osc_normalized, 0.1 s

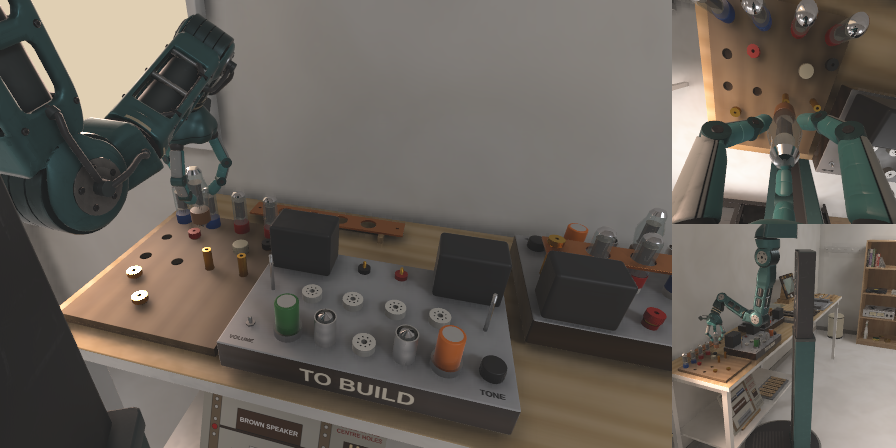R 403 -105 181, 1 0 -100, -72 -69 -1, 33, tips 0 -24 152, 22 13 152, -21 12 152. Base. Camera -251 -203 497, 83 -19 -52, -21 -98 2

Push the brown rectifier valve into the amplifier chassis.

[-0.112, -0.089, 0.041, 0.003, -0.006, -0.111, 0.75, 0.000, 0.000, 0.000, 0.000, 0.000, 0.000, 0.000, 0.000, 0.000, 0.000, 0.000, 0.000]
